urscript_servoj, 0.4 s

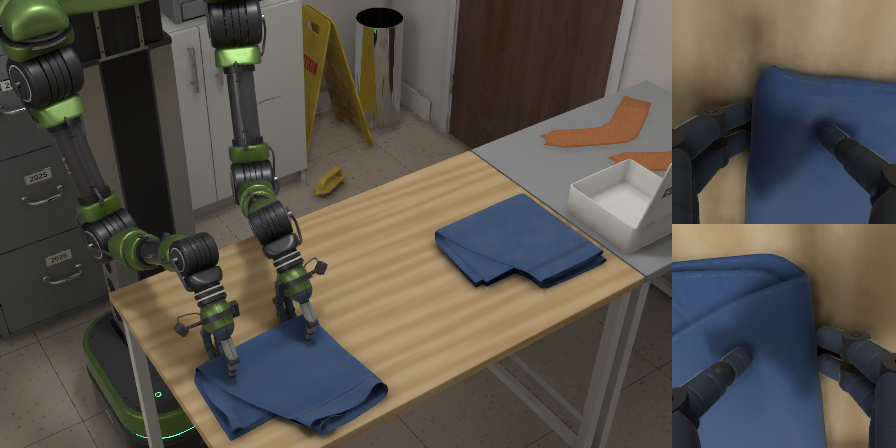R joints -11 16 103 -10 -75 -167, 623 -134 802, 9 0 -100, -99 5 -9, 47, tips 0 -33 146, 12 32 147, -12 31 147. L joints -22 19 98 -17 -75 -157, 620 43 802, 9 -1 -100, 99 5 9, 48, tips 0 34 145, 12 -32 147, -12 -31 147. Torso joints 494. Base. Camera 1819 -650 2158, -66 43 -62, 55 83 -1
servoj([-0.1980, 0.2804, 1.7971, -0.1760, -1.3011, -2.9143]) # right
rq_move(159) # right
set_thumb([0.000, -0.033, 0.146]) # right
set_index([0.012, 0.032, 0.147]) # right
set_middle([-0.012, 0.031, 0.147]) # right
servoj([-0.3820, 0.3382, 1.7106, -0.3050, -1.3131, -2.7368]) # left
rq_move(157) # left
set_thumb([0.000, 0.034, 0.145]) # left
set_index([0.012, -0.032, 0.147]) # left
set_middle([-0.012, -0.031, 0.147]) # left
set_torso([0.494])
set_base([0.000, 0.000, 0.0000])

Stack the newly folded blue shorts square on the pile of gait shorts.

servoj([-0.1937, 0.2795, 1.7914, -0.1735, -1.2736, -2.9128]) # right
rq_move(190) # right
set_thumb([0.000, -0.025, 0.146]) # right
set_index([0.012, 0.023, 0.147]) # right
set_middle([-0.012, 0.024, 0.147]) # right
servoj([-0.3832, 0.3399, 1.6993, -0.3177, -1.2859, -2.7328]) # left
rq_move(185) # left
set_thumb([0.000, 0.027, 0.145]) # left
set_index([0.012, -0.024, 0.147]) # left
set_middle([-0.012, -0.023, 0.147]) # left
set_base([0.000, 0.000, 0.0005])
